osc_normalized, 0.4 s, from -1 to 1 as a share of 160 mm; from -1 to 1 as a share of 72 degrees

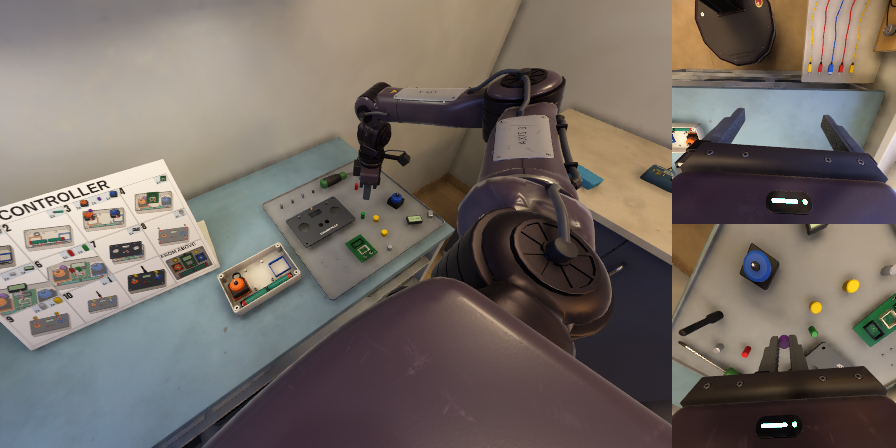R 442 -537 64, 0 0 -100, -59 80 0, 14. L 338 278 232, 0 0 -100, 24 97 0, 110. Base. Head -46 52. Camera 107 -55 644, 43 -45 -79, -72 -70 0

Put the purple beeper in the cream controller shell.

[0.124, 0.679, 0.003, 0.000, 0.000, 0.462, 1.00, 0.000, 0.002, 0.000, 0.000, 0.000, 0.000, -1.00, 0.000, 0.000, 0.000, 0.000, 0.000]
